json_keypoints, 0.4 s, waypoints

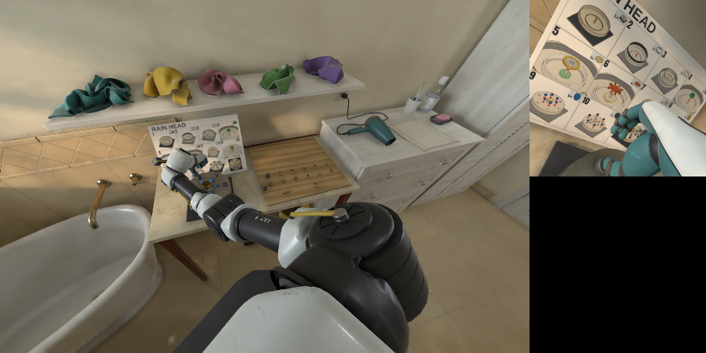R 677 -271 950, 8 -7 -99, 71 -70 11, 35, tips 14 22 124, 24 71 126, 6 72 125, -10 41 64, -22 40 58. Base. Head -47 48. Camera 45 -60 1559, 46 -49 -74, -73 -68 0
{"arm": {"points": [667.9, -262.4, 1068.9, 657.8, -252.2, 946.6, 696.4, -290.4, 952.5], "thumb": [14.3, 22.0, 124.4], "index": [24.0, 71.4, 125.6], "middle": [6.0, 71.9, 125.3], "ring": [-9.8, 40.9, 64.4], "little": [-21.7, 39.8, 58.4]}, "base": [0.0, 0.0, 0.000], "head": [-0.820, 0.837]}

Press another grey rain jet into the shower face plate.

{"arm": {"points": [666.7, -264.2, 1070.5, 656.0, -254.0, 948.3, 694.6, -292.2, 954.0], "thumb": [15.0, 22.6, 124.5], "index": [23.9, 72.1, 125.9], "middle": [6.6, 72.3, 125.3], "ring": [-9.8, 39.9, 65.4], "little": [-20.7, 38.7, 59.6]}, "base": [-0.1, 0.0, 0.000]}
